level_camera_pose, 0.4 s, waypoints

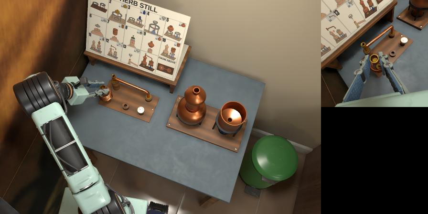R -242 1267 578, 55 73 40, 59 0 -81, 24. Base. Camera 1416, 0 93 36, 100 0 0
R439817394555573540559500419024 B500500500

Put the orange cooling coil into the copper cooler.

R443804395555573540559500419001
